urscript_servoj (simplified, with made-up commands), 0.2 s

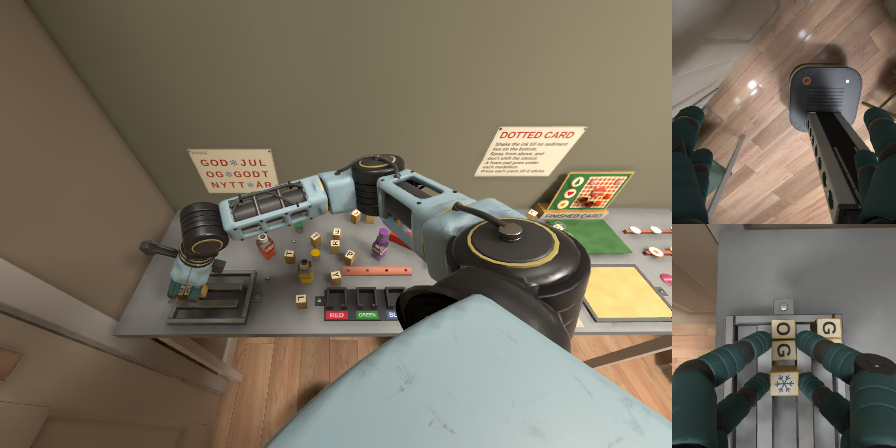R joints 65 32 -81 100 56 -61 115, 522 -15 76, 35 35 -87, 70 -71 0, 16, tips 19 -16 131, 19 16 131, -19 18 131, -19 -18 131. L joints 148 81 -116 141 119 -103 151, 282 259 297, 0 0 -100, 0 -100 0, 112, tips 19 66 131, 19 -66 131, -19 -66 131, -19 66 131. Torso joints 700. Base. Head -46 50. Camera 107 -54 595, 45 -46 -77, -71 -70 0
right: servoj([1.1335, 0.5664, -1.4215, 1.7435, 0.9838, -1.0656, 2.0038])
right: rq_move(218)
right: set_thumb([0.019, -0.016, 0.131])
right: set_index([0.019, 0.016, 0.131])
right: set_middle([-0.019, 0.018, 0.131])
right: set_ring([-0.019, -0.018, 0.131])
left: servoj([2.5770, 1.4219, -2.0310, 2.4636, 2.0817, -1.7947, 2.6381])
left: rq_move(0)
left: set_thumb([0.019, 0.066, 0.131])
left: set_index([0.019, -0.066, 0.131])
left: set_middle([-0.019, -0.066, 0.131])
left: set_ring([-0.019, 0.066, 0.131])
set_torso([0.700])
set_base([0.000, 0.000, 0.0000])
set_head([-0.7942, 0.8730])

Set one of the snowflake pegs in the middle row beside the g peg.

right: servoj([1.1242, 0.5620, -1.4265, 1.7355, 0.9733, -1.0560, 2.0050])
right: rq_move(219)
right: set_middle([-0.019, 0.009, 0.128])
right: set_ring([-0.019, -0.009, 0.128])
set_base([0.000, 0.000, -0.0001])
